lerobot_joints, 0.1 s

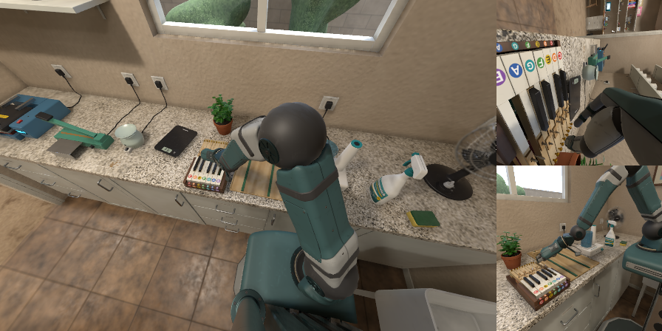R joints -49 30 121 -28 -58, 466 428 132, 71 4 -70, -2 100 4, 9, tips 15 30 124, 15 64 126, 6 43 71. Torso joints 698. Base. Head 10 56. Camera 10 186 757, 55 10 -83, 17 -98 0
{"j1.pos": -48.5, "j2.pos": 30.3, "j3.pos": 120.5, "j4.pos": -28.5, "j5.pos": -57.7, "grip.pos": 9, "thumb_x.pos": 14.9, "thumb_y.pos": 29.8, "thumb_z.pos": 124.1, "index_x.pos": 15.2, "index_y.pos": 64.2, "index_z.pos": 125.5, "middle_x.pos": 6.2, "middle_y.pos": 42.9, "middle_z.pos": 71.0, "t1.pos": 697.7, "forward.pos": 0.0, "left.pos": 0.0, "turn_left.pos": 0.0, "pan.pos": 10.0, "tilt.pos": 56.0}

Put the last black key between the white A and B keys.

{"j1.pos": -46.8, "j2.pos": 30.8, "j3.pos": 118.6, "j4.pos": -26.4, "j5.pos": -55.0, "grip.pos": 9, "thumb_x.pos": 14.7, "thumb_y.pos": 29.7, "thumb_z.pos": 124.1, "index_x.pos": 15.1, "index_y.pos": 64.0, "index_z.pos": 125.4, "middle_x.pos": 6.2, "middle_y.pos": 42.9, "middle_z.pos": 73.0, "t1.pos": 697.7, "forward.pos": 0.0, "left.pos": 0.0, "turn_left.pos": 0.0, "pan.pos": 10.0, "tilt.pos": 56.0}
